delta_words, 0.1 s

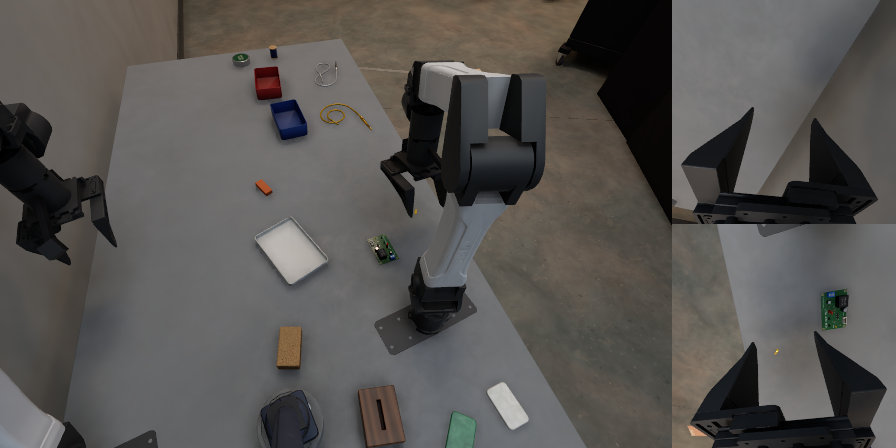R 188 542 453, 4 98 -18, -92 -3 -39, 75. L -433 506 324, 5 100 2, -90 5 -44, 75. Camera 637, 0 80 60, 100 0 0

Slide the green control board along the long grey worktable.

R left 39 down 2 near 11 tipnear 1 cw 1 tipright 1
